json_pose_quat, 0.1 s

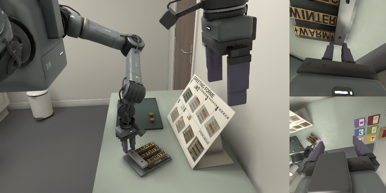R 512 -358 532, 15 -1 -99, -1 -100 1, 94. L 306 59 47, 0 1 -100, -85 -53 0, 27. Base. Camera 348 -714 697, 4 89 -45, 100 -6 -2
{"right": {"position": [0.512, -0.358, 0.532], "rotation": [0.006, 0.997, -0.004, 0.073], "gripper": 0.094}, "left": {"position": [0.306, 0.059, 0.047], "rotation": [0.003, -0.875, 0.484, 0.001], "gripper": 0.027}, "base": [0.000, 0.000, 0.000]}

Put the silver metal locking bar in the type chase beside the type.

{"right": {"position": [0.512, -0.358, 0.533]}, "left": {"position": [0.306, 0.059, 0.045], "gripper": 0.000}}
